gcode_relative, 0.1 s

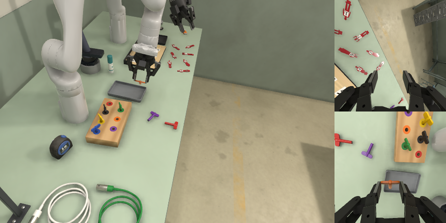R 301 -193 144, -13 -9 -99, -99 -3 13, 41. L 459 180 210, 49 -20 -85, 74 -42 53, 56. Camera 442 -947 717, -2 71 -71, 99 11 9

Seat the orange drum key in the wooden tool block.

T1 G91 G1 X-7.6 Y-18.3 Z1.2 A-5.9 B-0.8 C-1.9 S33.0
